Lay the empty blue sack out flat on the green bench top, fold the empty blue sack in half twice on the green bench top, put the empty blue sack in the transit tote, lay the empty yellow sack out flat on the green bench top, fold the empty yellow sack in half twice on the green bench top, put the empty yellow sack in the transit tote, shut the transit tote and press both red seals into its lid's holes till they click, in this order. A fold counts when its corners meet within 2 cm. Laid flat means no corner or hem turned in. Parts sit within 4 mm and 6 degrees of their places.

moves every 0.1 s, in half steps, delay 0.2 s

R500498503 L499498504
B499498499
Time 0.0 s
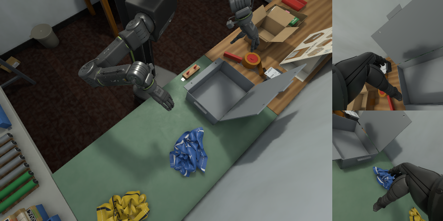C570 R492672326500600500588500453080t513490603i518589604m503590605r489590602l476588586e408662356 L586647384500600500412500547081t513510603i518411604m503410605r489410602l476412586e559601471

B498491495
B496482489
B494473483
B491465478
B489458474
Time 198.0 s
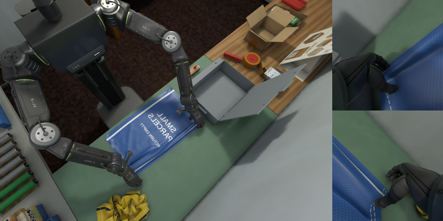C570 R454735240500600500566500425062t513498604i517573605m503573605r489574602l476574592e380649280 L540736315501600499434501575054t512495604i518428605m503428605r489428602l477427592e502648390

R510506484t499507500m500499500 L512502487m500498501
R510504484 L512502487t501497501
R508496486 L510494490501500501500
R503462497500500500500 L500460497
R492428514500498500500 L485424510501502501500
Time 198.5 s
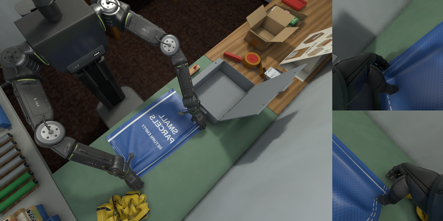C570 R456735237500600500566500425054t512506604i517573605m503573605r489574602l476574592e384651281 L543736313501600499434501575055t512495604i518427605m503428605r489427602l477426592e500650387

R471414550500496500500t500501501e440420456 L453412535501504501500t499500500
R449422587500492500500t501498501e420422456 L418422559500508500500m500501499
R433440613500492500500t501497501e410440463 L392442577500508500500t500501499
R427454622500490500500e415458473 L383454581500510500500
R427462624501490501500 L381460580500510503500
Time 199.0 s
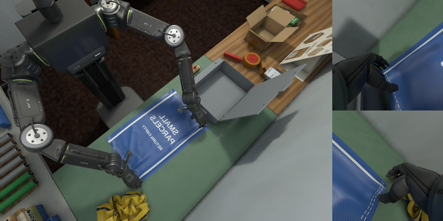C570 R455725241500600500567500426051t512509604i517573605m503573605r489574602l476574592e376641276 L539725316500600500435500576054t513493605i518427605m503426606r489427602l477426592e506641396

R431466617503490500500 L388466576500510503500t500501500
R449476587 L418474557
R470484551 L450486535
R488494521501498501500
hold
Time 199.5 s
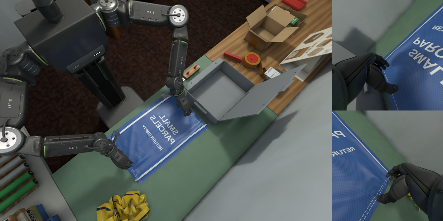C570 R442717264500600499572499430054t513506605i517573605m503573605r490574602l476574592e360635272 L517717331501600500440501580055t513494604i518427605m503427605r489427602l477426592e509635415

hold
hold
hold
hold
L497498503
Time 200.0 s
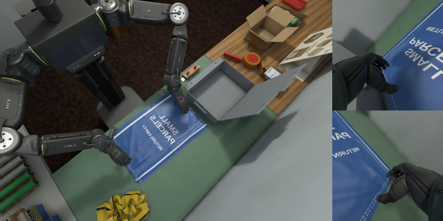C570 R440717266500600500572500431054t513506605i517573605m503573605r490574602l476574592e358635272 L515717332500600500440500580055t513494604i518427605m503427605r489427602l477426592e509635417

hold
hold
hold
B504499501
B513497502
B525494503
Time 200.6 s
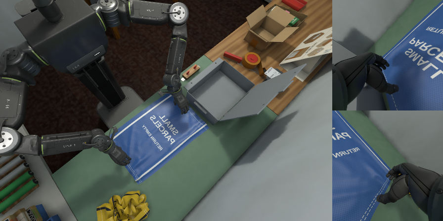C570 R440717266500600500572500431054t513506605i517573605m503573605r490574602l476574592e358635272 L515717333500600500440500580055t513494604i518427605m503427605r489427602l477426592e510635417

B533492504
B532492504
B523494503
hold
L492490514
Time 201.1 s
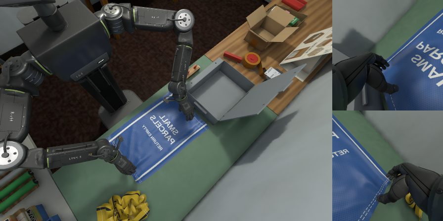C570 R449718254499600501573501432054t513506605i517573605m503573605r490574602l476574592e366635261 L522717321499600501439499579055t513494604i518427605m503427605r489427602l477426592e515635407

hold
hold
hold
hold
hold
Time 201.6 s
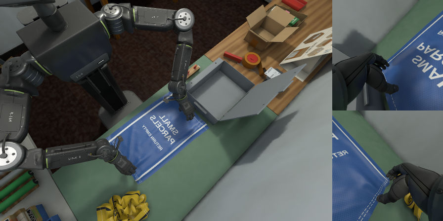C570 R448716255500600500573500432054t513506605i517573605m503573605r490574602l476574592e367635259 L522716322500600500439500579055t513494604i518427605m503427605r489427602l477426592e516635406

hold
hold
hold
hold
hold
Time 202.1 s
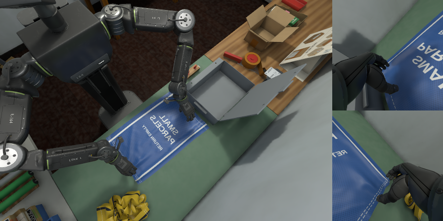C570 R449717254500600500573500432054t513506605i517573605m503573605r490574602l476574592e367635259 L522716322500600500439500579055t513494604i518427605m503427605r489427602l477426592e516635406

Re493520502
Re477544503
Re466564506
R497498500e465576511
Re466578515
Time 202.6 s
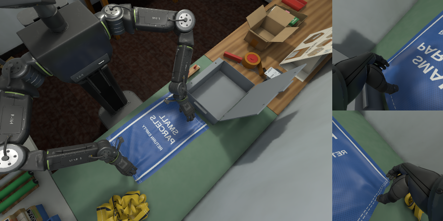C570 R449717254500600500573500432054t513506605i517573605m503573605r490574602l476574592e366637259 L522717322500600500439500579055t513494604i518427605m503427605r489427602l477426592e516635406

Re471578519
Re475578523
Re481562520
hold
hold
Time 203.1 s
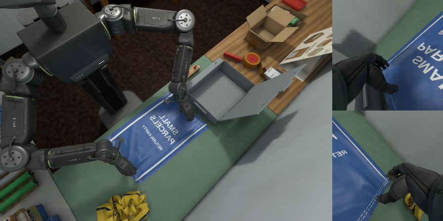C570 R449717254499600500573501432054t513506605i517573605m503573605r490574602l476574592e359651262 L522717322500600500439500579055t513494604i518427605m503427605r489427602l477426592e516635406

hold
hold
hold
R502500532500486500500t500503500i500495501m500495500r500495500l500496500 L493498485500516497500t500495500i500505500m500505500r500505500l500504500
R504500565500470500500 L488496466500530497500
R509500592500458500500 L485496452501542496500t500499500i500501500m500501500
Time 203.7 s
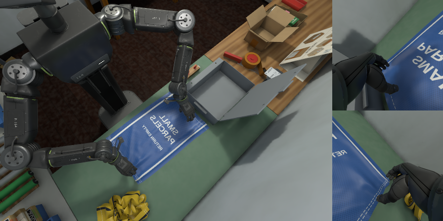C570 R449717254500600500573500432054t513506605i517573605m503573605r490574602l476574592e357656263 L522717321500600500439500579055t513494604i518427605m503427605r489427602l477426592e516635406

R510498602500454500500t500503500i500498500m500498500r500498500 L482496447501548496500t500491500i500504500m500501500
R510498604501452499500t500506499i500497499m500498499 L483496445501550496500t500499500i500501500m500501500
R509498606501452499500t500500499i500499500m500499500 L482496444501550496500t500493500i500504500m500502500
R509500606501452499500t500503500i500498500m500499500 L482496444501550496500t500502500i499500500e493488441
R510498604500452500500t500498500i500501500m500500501 L481496445499548496500i500499500e492488442
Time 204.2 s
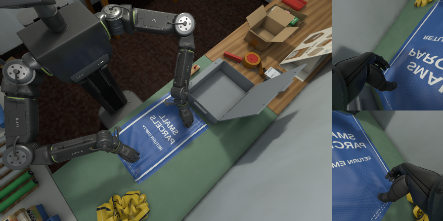C570 R451717272500600500589500455042t513512605i517566605m503567605r490568602l476570592e358657264 L520716312502600501465500594043t513487604i518433605m503431605r489432602l477430592e516633399

R510500604500452500500 L481496445499548496500i500499500e490498444
R510500604500452500500e535502501 L481498445499548496500e488504444
R510502602501452499500 L479500444500550494500e486518448
R510504596501452499500 L478502445500550494500
R511508586501452499500 L476506450499550496500
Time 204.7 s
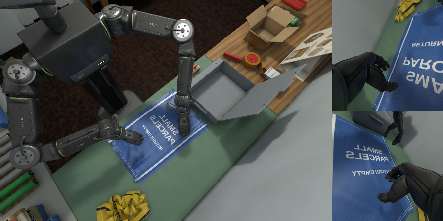C570 R453717290500600499599500483044t513511604i517567605m503567606r490568602l476570592e362659264 L517716302505600501494500600044t513488604i518432605m503432605r489432602l477430592e514631388

R511508578500452500500 L475510454499550496500
R510510571500452500500 L475510457497550497500
R510510565500450500500 L474512458497550497500
R510512562501450501500 L474514458497550497500
R510512562501450501500 L472516459496550496500
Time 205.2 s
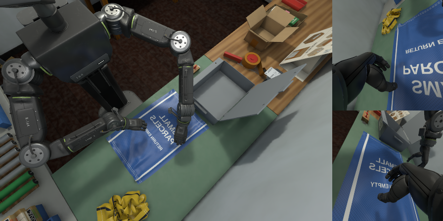C570 R456718307500600499599500516044t513511604i517567605m503567606r490568602l476570592e370658265 L512718292508600499528499596044t513488604i518432605m503432605r489432602l477430592e511640380

R511512561501450499500 L472516459496550496500
R511512561501452499500 L472516459496550496500
R511514561501452499500 L471516458499550496500
R508512558500454500500 L472516459499548496500
R506508542500466500500 L477512472497534497500
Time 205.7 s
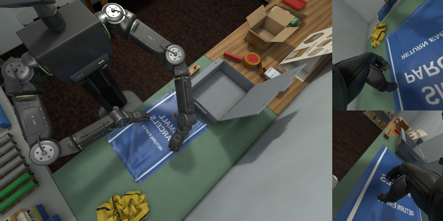C570 R459722320500600500586500551044t513511604i517567605m503567606r490568602l476570592e380656266 L507721282508599493561500579044t513488604i518432605m503432605r489432602l477430592e504650371

hold
R500500511 L493500496499508499500
hold
hold
hold
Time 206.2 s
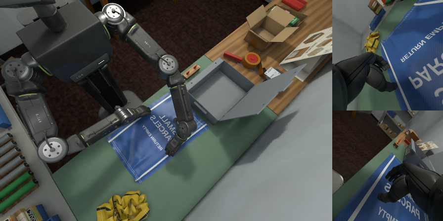C570 R460723326500600500575500566044t513511604i517567605m503567606r490568602l476570592e388654268 L504723277508599491575500566044t513488604i518432605m503432605r489432602l477430592e496654361

L497498503
hold
hold
hold
R501536504501506499500 L487534499497506500500
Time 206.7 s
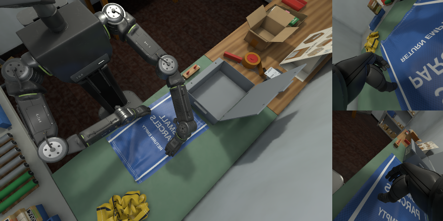C570 R460723327500600500575500566044t513511604i517567605m503567606r490568602l476570592e388654268 L504723277508599491575500566044t513488604i518432605m503432605r489432602l477430592e496654360

R504570504501510499500e505544518 L480566495496510499500e443540456
R503584506501510499500 L477582495496510499500
R503572503 L480570500497506500500
R500546503 L487544504
hold
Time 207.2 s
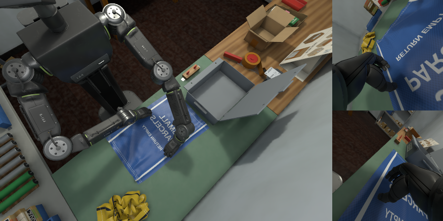C570 R461733327500600501578499563044t513511604i517567605m503567606r490568602l476570592e388660270 L502733276508599489578501563044t513488604i518432605m503432605r489432602l477430592e490659356

R497508503
Rt500501500m500501500
Rt501502500
Rm500502500
Rt502502501 Lt503499500
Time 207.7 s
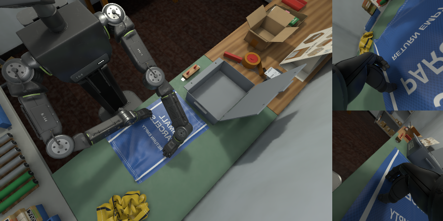C570 R461736327501600500578499562044t511510604i517567605m503567605r490568602l476570592e389662272 L501736276507599488578502562045t511490604i517433605m503432605r489432602l477430592e481661349

Rt501506500i500495500m500495500r500494500l500495500 Lt502494500i500505500m500505500r500506500l500505500
R500508500t501512500i500489500m500489500r500489500l500490500 Lt502488500i500511500m500511500r500511500l500510500
Ri500488500m500488500r500488500l500489500 Li500512500m500511500r500512500l500511500
Rt501512500i500488500m500489500r500489500l500489500 Lt502488500i501511500m500511500r500511500l500511500
R500510500501500499500t501511500i500495500m500495500r500494500l501495500 L499508507t501490500i501505500m500504500r500504500l500504500
Rt501507500i500497500r500496500l501495500 Lt501497500i500505500m500504500r500504500l500505500
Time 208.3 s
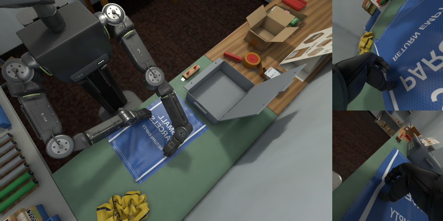C570 R461736327501600500578499562031t512515604i517559605m503559605r490559603l476562592e389662272 L501736276507599488578502562030t511483604i517439605m503441605r489441602l477438592e481661349

Rt502511497i500494498m500497499r500494500l500493500 Lt501496500i500504500m500503500e494504497
R499510501t503523492i500486496m500492498r500494500l500493500 Lt501500500i500501500m500499500r500503500l500504500
Rt504530487i499483493m501490496 L500508506500500500500t502487496i500506498m500502499r500503500l500504500
R499506501501500499500t503523490i499487495r500497499l500497500 Lt504475491i500512496m500506498r500503500
Rt502516493m500495499r500497500l500497500 Lt505470487i500516495m500509497
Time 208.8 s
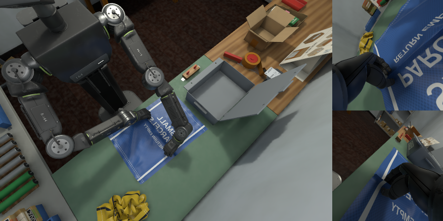C570 R461736327501600500578499562013t512525603i517551604m503552605r489550603l477552592e389663272 L501736276507599488578502562018t511477605i517446605m503448605r489448602l477446592e480661349

Rt502513494i500491497m500496499 Li500511496r500502500l500501500
Rt501510496i500492498m500496499r500497500l500497500 Lt503483492i499510497r500502500l500502500
Rt501506499i500494499m500497500r500497500l500497500 Lt502487495i499508498m500504499r500503500l500503500
Rt500502500i501496500 L499504504500500500500t501491497i500506499
R499506499500500500500t500500501i501497500m500498500r500498500l500498500 L499504504t501495499i500505499m501503500r500502500l500502500
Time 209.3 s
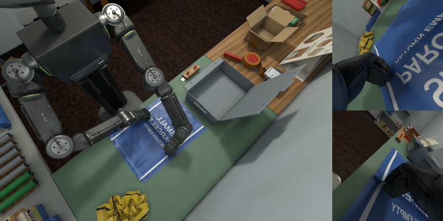C570 R461736327502600501578498562000t513534601i517545603m504547604r489545603l477546592e388663272 L501736276507599488578502562000t513463601i518451603m503451604r489452602l477450592e480661349

Rt500500501i501498500m500498500r500497499l500498500 Lt501498500i500503500m501502500r500502500l500502500
Rt500499501i500499500 L499506504500500500500t500500501i500502500
R497508500t500498501 Lt500502501i500501500m500501500
Rm500499500l501499499 L499506504t500502501r500501500l500501500
Rt500497501i500500501r500499500 Lt500503501
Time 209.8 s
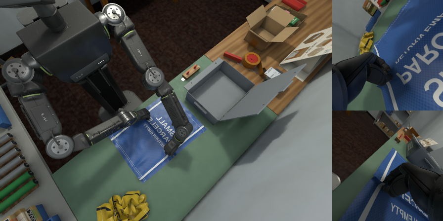C570 R461736327502600501578497562000t513532603i518544605m503545605r489541602l476543592e388663272 L501736277506599487578503562001t513465602i517451605m504452605r489455602l477453592e480661349

Lt500504501
Li500500501
Rr500499500l500499500 Li500499501
Rt500499501 Li500500501
R497506500t500504499i500498499m500498500 L501502504t501496499i500501499m500502499
R497502500t500508498i500496498m500497499r500499500 L501500504t501492498i500503499m500503499e511502508
R497500500i500495498 L503498503r500501500e513500510
R497498500 L501496501e510498510
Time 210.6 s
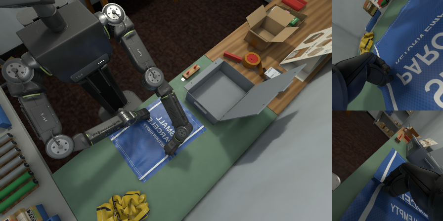C570 R461736327502600502578497562000t513531604i517543605m503545605r489540602l477541591e388663272 L501736276506599487578503562003t512468603i517452605m504452605r489456602l476454592e480661349

Rl500499500 L500496503i500504499l500501500e504498504
Rm500497499r501498500 Lt501493498m500503499
R499498501t500508497 Lr500501500
R499498501 Lt500497499i500502499
Ri499494498r500499499 Lt500499500i500501500m500501500l500501500
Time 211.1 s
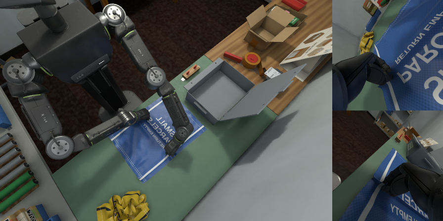C570 R461736327502600501578498562000t513532604i518544605m503544605r489540603l477540591e388663272 L502736276507599488578503562000t513465603i518453605m504454605r489457602l476455592e482661350

Rm501497499
hold
Li500502500r500501500
hold
R497496500 L496494504l501501500
R490478496 L492476500
R481454490500498500500 L484452496501498499500
R476432485 L479430493
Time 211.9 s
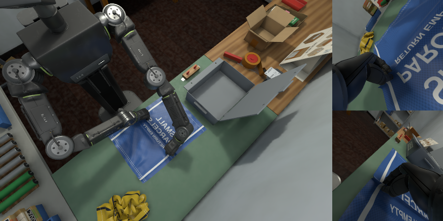C570 R461736327502600501578498562000t513531604i517543605m504543605r489539602l477540591e388662272 L501735276506599488578503562000t513466604i518453605m503454605r489458602l476456592e482661350

R469412481499496501500 L472408489500496500500t500497499i500503499m500502500
R463396475499496501500 L467394485500496500500t500496499
R457384472500494503500 L463382481500494500500t500495498m500502499r500501500
R454380470500494503500e454410461 L461378479501494499500t501493498i499504499m500502499l500501500
R450380466499494504500 L457378475501494499500t501492497i499505498
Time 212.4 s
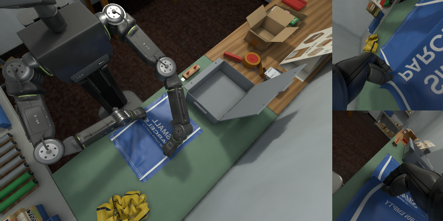C570 R457723324502600501577498563000t513531604i517543605m504543605r489539602l477540591e383655266 L498723274508599488577501564000t513466604i518453605m503455605r489458602l477457592e495654359

R446384461497494503500 L453382468501494499500m500503499
R438390454 L444388460t501493498m500502499
R433396449499496504500 L437394453499498501500t501497499i500503499
R425404442 L428402445t500498499i500502499e467448451
R421410438499498504500 L424410441e455452443
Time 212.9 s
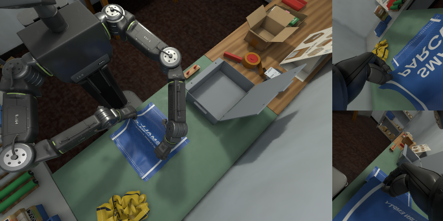C570 R447700316501600500575499566000t513531604i517543605m504543605r489538602l477540591e371638259 L490699268509599490574500567000t513465604i517453605m503455605r489459602l477458592e499641359

R418416435 L420416436497500503500e445456436
R415418432497500503500 L417418434m500501500
R415420432 L415420432
R415422429 L415422432497500503500
R415422432499498504500 L415422432
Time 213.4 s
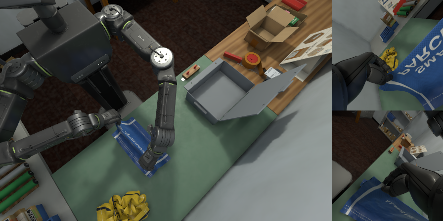C570 R432682304500600499575501567000t513531604i517543605m504543605r489539602l477540591e348628259 L475682256508599489574501567000t513466603i518453605m503455605r489459602l477458592e491631348

R418424432 L417424434t501496499i500503499
R437440450 L437440450497500500500t501495499
R461464471 L461464474t501494498i500504499m500502499
Lt501493498
R499494499 Lt500496499i500503499m500501499
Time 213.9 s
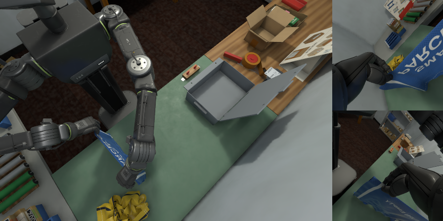C570 R415667291499600498574502567000t513531604i517543605m504543605r489539602l477540591e327625266 L458667242507599488574503567000t513466604i518453605m503455605r489459602l477458592e470626335

Lt500498499
R501498501499500501500
hold
hold
hold
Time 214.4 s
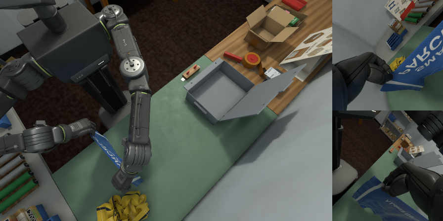C570 R413665289498600498574503567000t513531604i517543605m504543605r489539602l477540591e325625267 L457665240507599488574503567000t513466604i518454605m503455605r489459602l477458592e467625334

hold
R503498506e504494499 L503500508
R503498506e501494499 L502500510
Re504494499
hold
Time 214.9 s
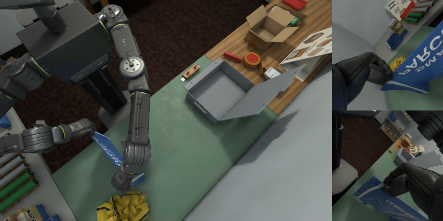C570 R413665289497600498574503567000t513531604i517543605m504543605r489539602l477540591e326625267 L457665240507599487574503567000t513466604i518454605m503455605r489459602l477458592e467625334

hold
hold
hold
hold
hold
